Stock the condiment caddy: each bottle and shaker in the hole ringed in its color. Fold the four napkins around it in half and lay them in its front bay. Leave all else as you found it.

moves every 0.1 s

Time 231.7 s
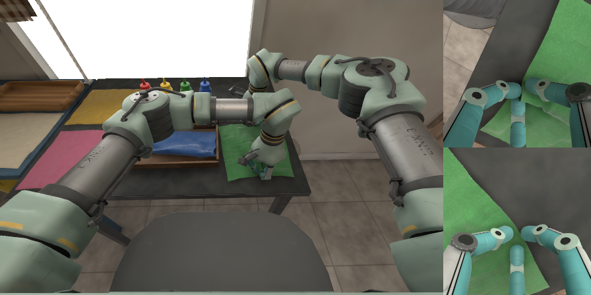C550 R529624388499600509584496554015t500486646i511507646m483510646e569548326 L532624328501600492411504545008t500520644i504500643m489495644e462564325 E500550

Rt500509497i489493495m506497496 Lt500497499i494502497m507503497
hold
Rt500493503i508504503m501500503 Lt500498500i493502497m508503497
hold
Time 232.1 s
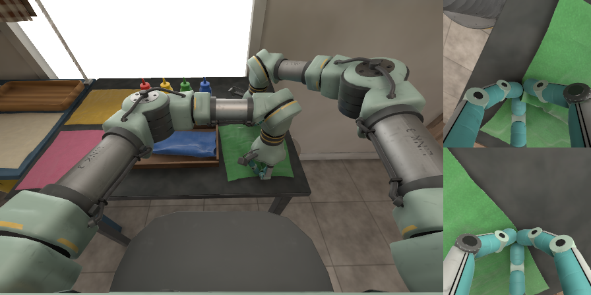C550 R529624388499600509584496554007t500490645i508505645m487508645e568548326 L532624328501600492411504545006t500517644i503501643m489496644e462564325 E500550

R500495498t500493502
R499492498t500493501i505503501m497501501 Lt500498500i492502497m509502497
R499489499t500488501i508505501m492504501 Lt500498499i491502496
R499489499t500492500m494503500 Lt500497499m509503496
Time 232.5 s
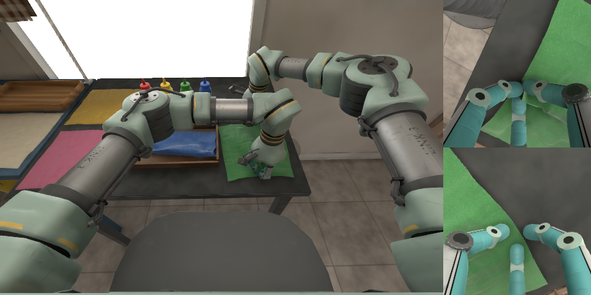C550 R529622388499600509584496554024t500478647i517510647m483510647e569547326 L532624328501600492411504545005t500517644i503501644m489496645e462564325 E500550

R499491498t500496500i505503500 Lm510503496
R499495498
Rt500501500 Li490502495
Lt500497499
hold
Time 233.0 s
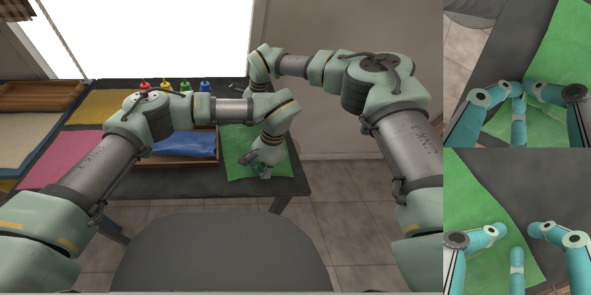C550 R528621388499600509584496554029t500477647i520512647m480511647e569546326 L532624328501600492411504545005t500516644i503501645m489497645e462564325 E500550

Rt500498500i502501500m497502500 Li490503495
Rt500489500i509505500m490506500
Rt500481500i516509500m483510500
Rt500476500i522512500m479512500 Lt500496499m511503495
Rt500482500i517510500
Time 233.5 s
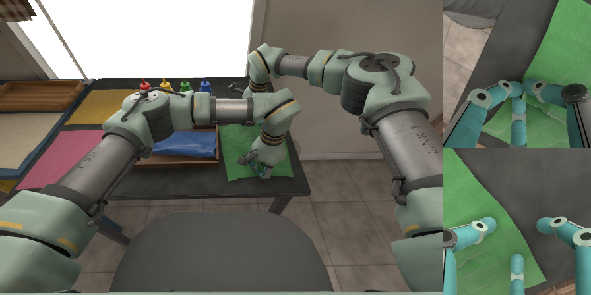C550 R528621388499600509584496554064t500459647i534519647m466520647e569546326 L532624328501600492411504545005t500516644i503501645m489497645e462564325 E500550

Rm490506500 Li489503495
Li489503494
Lt500496498m511504494
hold
R499498499
Li489503494
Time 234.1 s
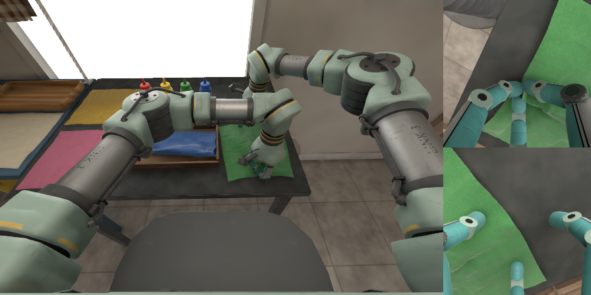C550 R528621388499600509584496554085t500449647i544525647m456525647e569546326 L532624328501600492411504545005t500516645i503501645m489496646e462564325 E500550

R499498500
R499498500500499499500
R498498500
R498498500
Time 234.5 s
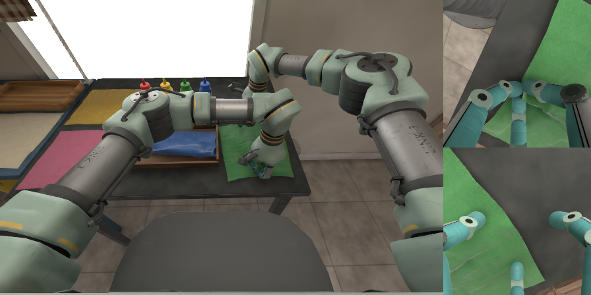C550 R528621389500600509584495555086t500449647i544525647m456525647e568546326 L532624328500600492411504545005t500516645i503501645m489496646e462564325 E500550

R498498500
R499498500
R498498500
R498498500500499500500
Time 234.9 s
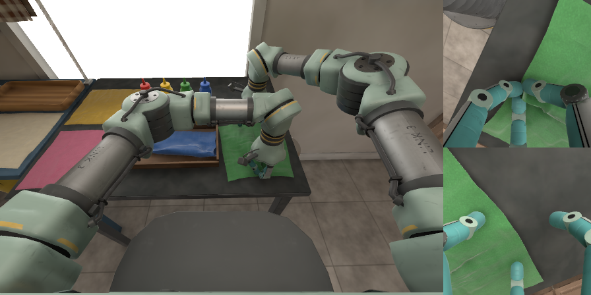C550 R528620389500600509583495555086t500449647i544525647m456525647e567546326 L532624328501600492411504545005t500516645i503501645m489496646e462564325 E500550

R498498500
R498498500
hold
R498498500
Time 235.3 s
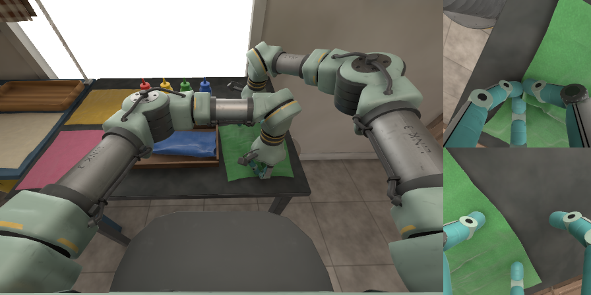C550 R527620390500600509583495556086t500449647i544525647m456525647e566546327 L532624328501600492411504545005t500516645i503501645m489496646e462564325 E500550

hold
R498498500500499500500
R499498499
hold
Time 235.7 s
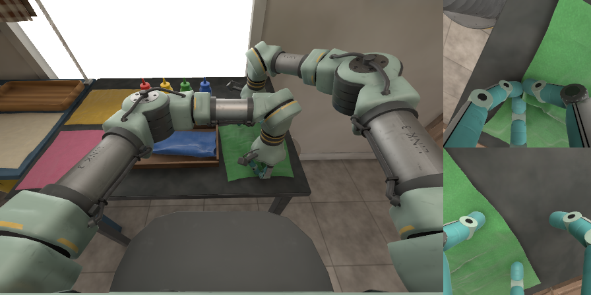C550 R527620390500600509582495556086t500449647i544525647m456525647e565546327 L532624328501600492411504545005t500516645i503501645m489496646e462564325 E500550

R500502498
R500507498
R500508498
hold
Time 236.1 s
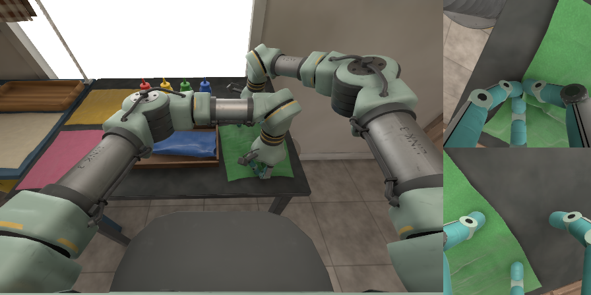C550 R527622390500600509582495557086t500449647i544525647m456525647e565548327 L532624328501600492411504545005t500516645i503501645m489496646e462564325 E500550

R499500499
hold
hold
hold
R499500498
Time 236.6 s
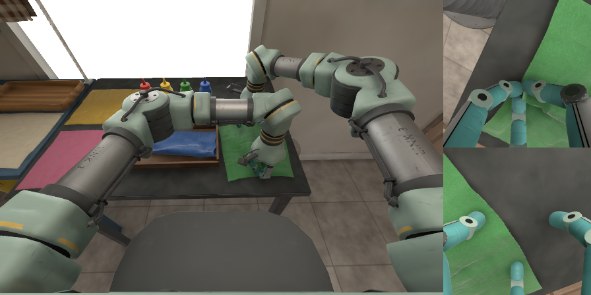C550 R527623390500600509582495557086t500449647i544525647m456525647e565548327 L532624328501600492411504545005t500516645i503501645m489496646e462564325 E500550

R499502498
R499504498
R500505499
R500505499
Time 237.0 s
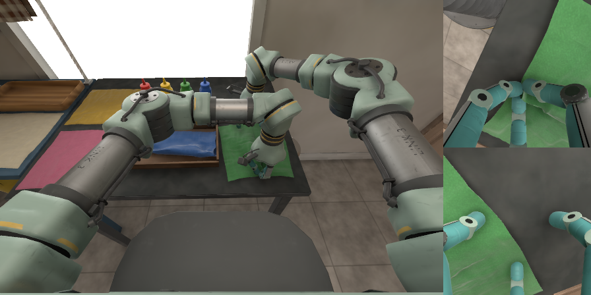C550 R527624391500600509582495556086t500449647i544525647m456525646e564549327 L532624328501600492411504545005t500516645i503501645m489496646e462564325 E500550

R500504499
hold
R500503498
hold
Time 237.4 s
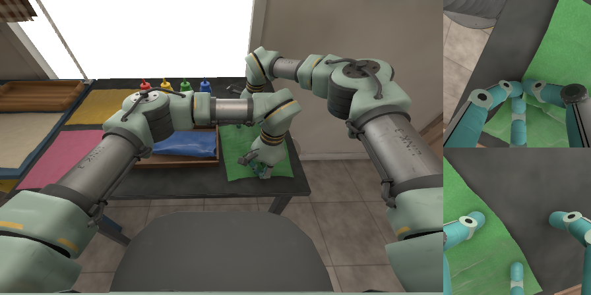C550 R527624391500600508582495556086t500449647i544525647m456525646e564549327 L532624328501600492411504545005t500516645i503501645m489496646e462564325 E500550

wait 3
R500502498
hold
hold
Rt500507500i494497500m506497501
R500503498t500512500i490494500m511494500
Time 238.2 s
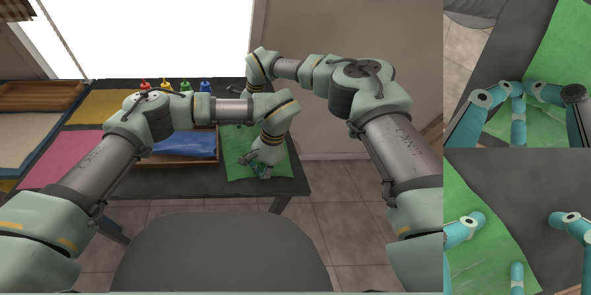C550 R527624391500600508583495556082t500451647i542524647m456525647e564549327 L532624328501600492411504545005t500516645i503501645m489496646e462564325 E500550

R500503497i490494500
R499503497t500512500i490494500m502498500
R499503497t500500499i489494500m498500500 L499499500
R500503497i489494500
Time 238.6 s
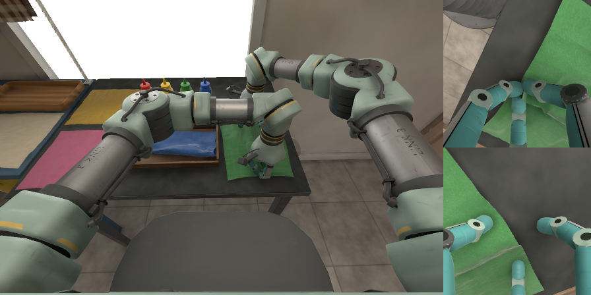C550 R527624390500600508582495557066t500458647i529517647m460525646e564549327 L532624328501600492411504545005t500516645i503501645m489496646e462564325 E500550

Ri489494500
R500502496i489494500
R500502495t500500501i492495500m500499501
R500503495t500504500i497498498m505495500
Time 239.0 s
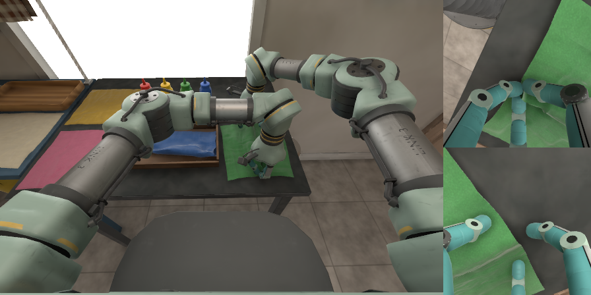C550 R527624390500600509582495557058t500457646i518511647m461525646e565549327 L532624328501600492411504545005t500516645i503501645m489496646e462564325 E500550

R500503495t500509499i495497496m510492499
R500503495t500511498i493496495m513490498
R500503495t500510498m512490498
R499503496t500508499i494497498m510491498
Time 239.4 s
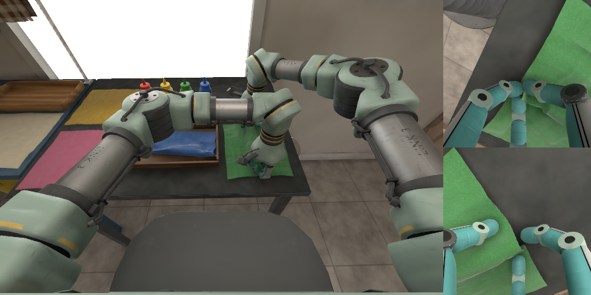C550 R527624389500600509582495556038t500467645i511507642m471519645e566549327 L532624328500600492411504545005t500516645i503501645m489496646e461564325 E500550

Rt500506499i495497499m508493498
R499502496t500506500m506495499
Rt500505500i496497500m504497500
R501502497t500505500i496498500m504498500
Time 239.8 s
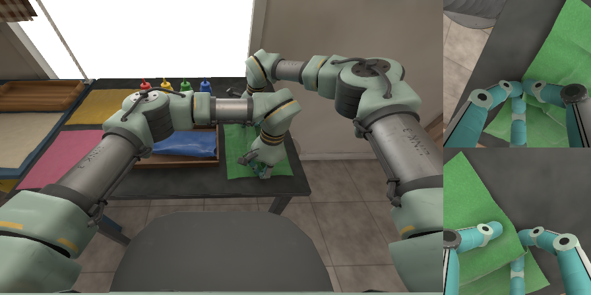C550 R527625388499600509582496557025t500472645i506504642m478513644e567549327 L532624328501600492411504545005t500516645i503501645m489496646e462564325 E500550

R502503497t500505500i496498500m504498500
R502503497t500506499i496498499m504498499
R503503496t500506499i497498499m503498499
Rt500506499i497498499m503498499
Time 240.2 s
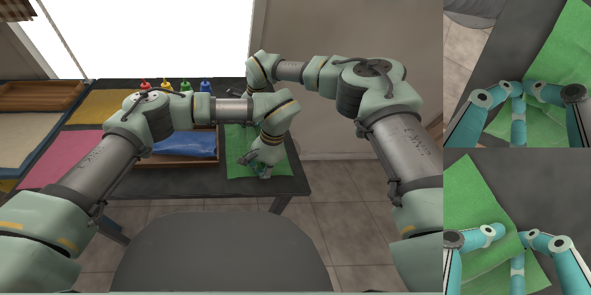C550 R527625387499600509582496557016t500476644i502501641m482511643e568548327 L532624328501600492411504545005t500516645i503501645m489496646e462564325 E500550

R503503496
Rt500504500i498499500m502498500
R503503497t500504500i498499500m502498500
R503503497t500504500i498499500
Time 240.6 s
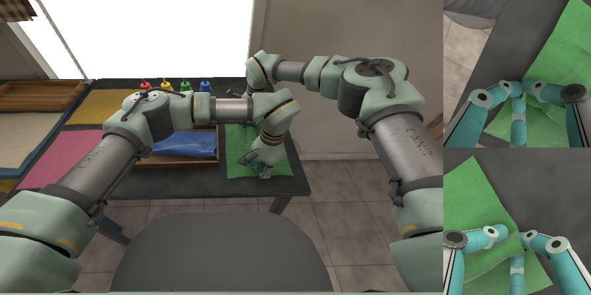C550 R527625387499600509582496556011t500479644i500500641m484509643e569548327 L532624328501600492411504545005t500516645i503501645m489496646e462564325 E500550

R503503497t500504500i497498500m502499500
Rt500504500m502499500
Rt500504499i497498499m503499499
Rt500505499m503498499
Ri497499499
hold
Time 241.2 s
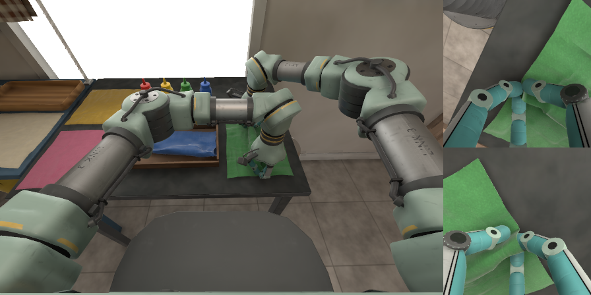C550 R527625386499600509582496556008t500482644i498499642m486508643e569548327 L532624328501600492411504545005t500516645i503501645m489496646e462564325 E500550

Rm503498499
Rt500504499i497498498
hold
hold
Rt500505499
hold
Rm504498499
hold
Ri496498498
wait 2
R503503499t500506498m504498498
R503502499 L500497499
R503499499 L500495499
R503496499 L500492499
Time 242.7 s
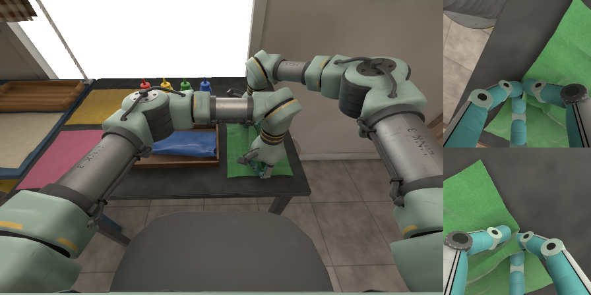C550 R527625386499600508582496556008t500483645i498499642m486508644e569548326 L532623328501600492411504545005t500516645i503501645m489496646e462563325 E500550

R502493499i495497497 L500490499
R500488499m505497498 L499488499
R499486498 L499487498
R498485498 L498486498
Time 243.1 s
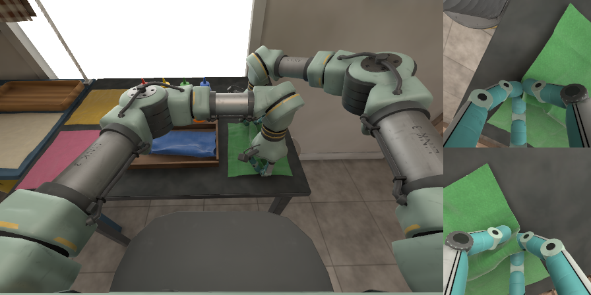C550 R527621386500600509582495556008t500483645i498499643m486508644e569546326 L532619328500600492411504545005t500516645i503501645m489496646e461561325 E500550

R499486498 L499486499
R499487498t500506498 L499487500
R499488499 L499489499
R499490499 L499491499
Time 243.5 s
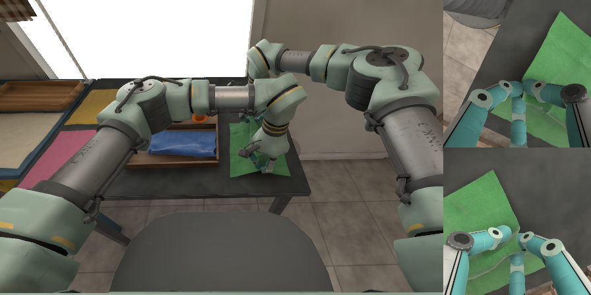C550 R527617386500600509582495557007t500483645i498499643m486508644e569543326 L532615328501600492411504545005t500516645i503501645m489496646e461558325 E500550

R499493499 L499493499
R499495498i494496497 L499495499
hold
hold
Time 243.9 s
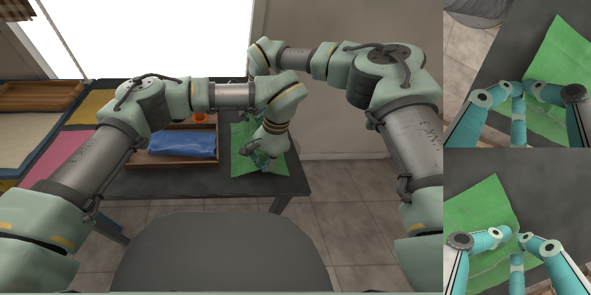C550 R527616386500600509582495557008t500483645i497499643m486508644e569542326 L531614328501600492411504545005t500516645i503501645m489496646e461557325 E500550

Rt500507497m507496497
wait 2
R498493498i494496496 L499497499
R496487498500500501500 L499495499
R496483498 L499491499
R498483498 L499488499
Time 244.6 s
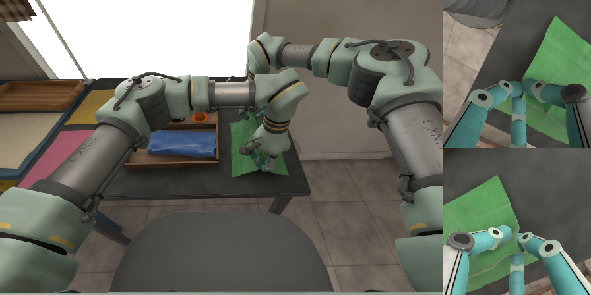C550 R527613386499600509582496557008t500483645i497499643m485508645e569540325 L531613328500600492411504545005t500516645i503501645m489496646e461556325 E500550

R499482498 L499483499
R499480498 L499479499
R499477499 L499477499
R499476499 L499477498
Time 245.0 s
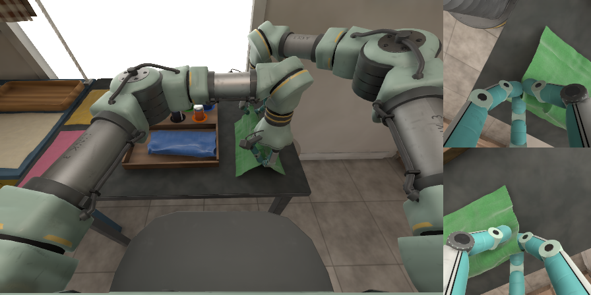C550 R526606386499600509582496557008t500483645i497499643m485508645e569536325 L531607328501600492411504545005t500516645i503501645m489496646e461551325 E500550

R499477498 L499477499
R499477498 L499477499
R499477498 L499477499
R499477499 L499477498
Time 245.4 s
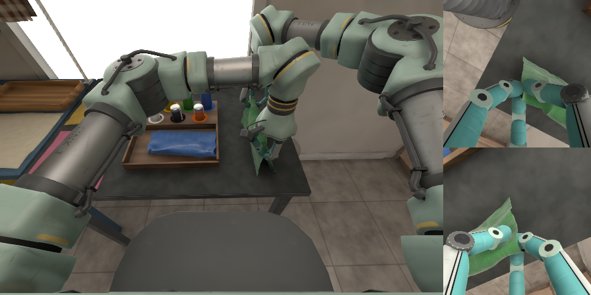C550 R526598386499600509582496557008t500483645i497499643m485508645e569532324 L531599328501600492411504545005t500516645i503501645m489496646e462546325 E500550

R499477499 L499477499
R500477498 L499477498
R500476498 L499477499
R499478498 L499478499
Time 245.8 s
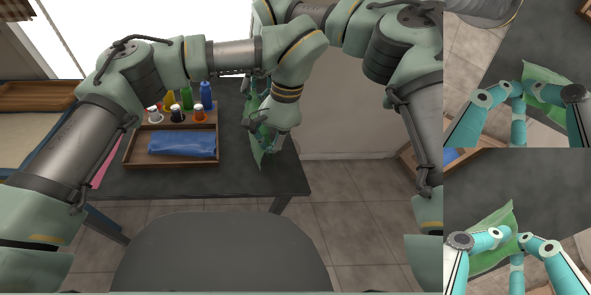C550 R527590386499600509582496556008t500483645i497499643m485508645e568527323 L531591328501600492411504545005t500516645i503501645m489496646e462540325 E500550

R499480499 L499480499
R499484498 L499484498
R500488499 L499488499
R499492498 L499492499
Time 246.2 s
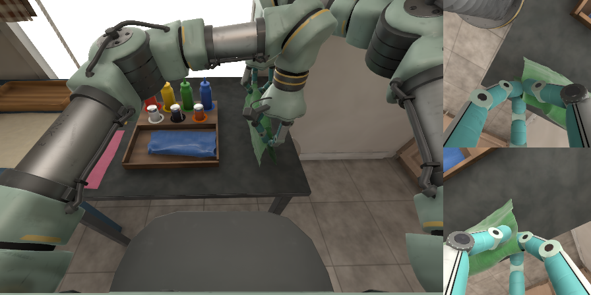C550 R526585386499600509582496557008t500483645i497499643m485508645e567524322 L531585328501600492411504545005t500516645i503501645m489496646e462536324 E500550

R499495499
hold
hold
hold
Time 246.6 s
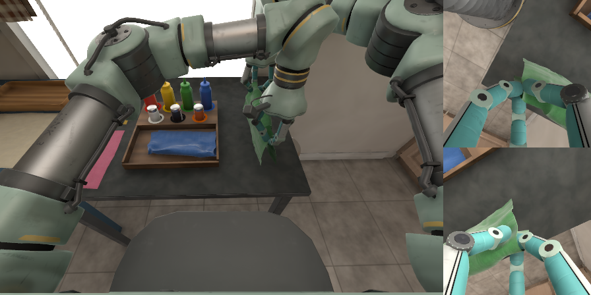C550 R526584386499600509582496557008t500483645i497499643m485508645e567523322 L531584328501600492411504545005t500516645i503501645m489496646e462535324 E500550

hold
hold
hold
hold
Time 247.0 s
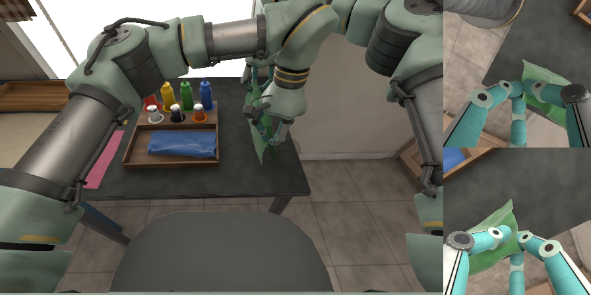C550 R526584386499600509582496557008t500483645i497499643m485508645e567523322 L531584328500600492411504545005t500516645i503501645m489496646e462535324 E500550

hold
hold
hold
R499499498500501500500 L497498499501501500500
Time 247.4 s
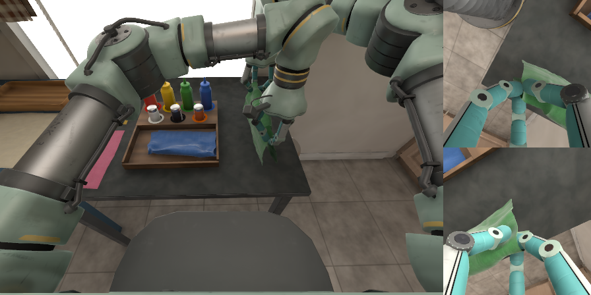C550 R526584386499600509582496557008t500483645i497499643m485508645e567523322 L531584328500600492411504545005t500516645i503501645m489496646e462535324 E500550

R498498498500502500500 L494498498501502500500
R497498498500505500500 L488498498500504501500
R496498497500507501500 L482498498500507501500
R495498497500510502500 L474498498500510502500
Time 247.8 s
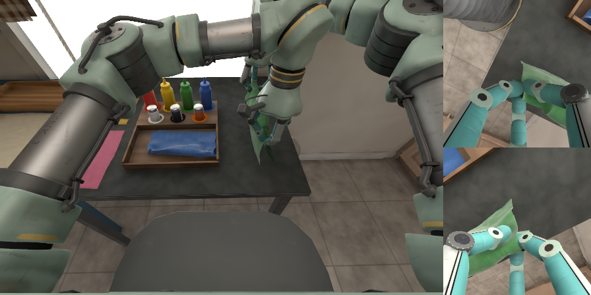C550 R526584386499600508585497552008t500483645i497499643m485508645e566523322 L528584328499600492413503549005t500516645i503501645m489496646e459534324 E500550

R494497496500512502500 L468497497500512502500
R493497496500513502500 L465497497500513503500
R492497495501514502500 L465497498500514503500
R492497495501514503500 L465497499500514503500
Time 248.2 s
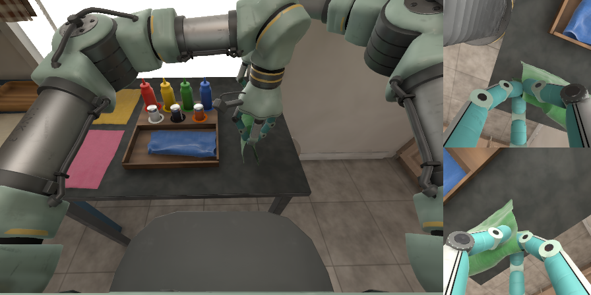C550 R524583385497600509592499538008t500483645i497499643m485508645e567523322 L517583327495600493422501563005t500516645i503501645m489496646e450532325 E500550

R493497494501514503500 L465497499500514502500e472497500
R493497493501514503500 L465497500500514502500
R492497493501514502500 L466498501501514502500
R492497492501514502500 L466498501501514503500
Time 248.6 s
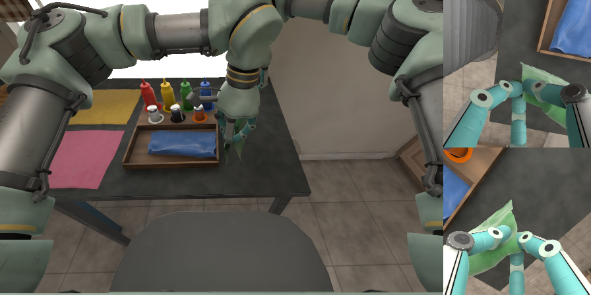C550 R521583383496599511598502522008t500483645i497499643m485508645e568523322 L504583328492599494434499575005t500516645i503502645m489496646e440530324 E500550

R492497491501514502500 L466497501501514503500
R492497490501514503500 L465497502501514503500
R492497490501514503500 L466497503501514503500
R491497490501514502500 L466498504501514503500
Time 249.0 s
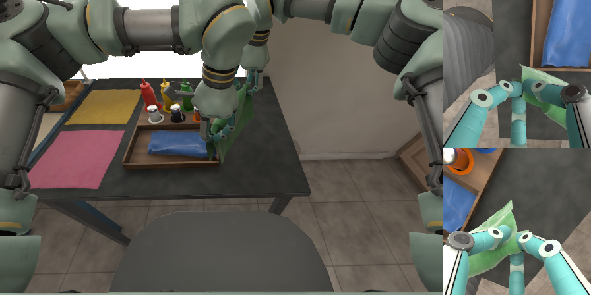C550 R518582381495599513600505504008t500483645i497499643m485508645e570522321 L492583329487599498449496586005t500516645i503502645m489496646e430527322 E500550

R491497490501514502500 L466497505502514503500
R490497490501514502500 L466497506502514502500
R490498491502514502500 L467497508502514502500
R489498492502514502500 L467498509502514502500
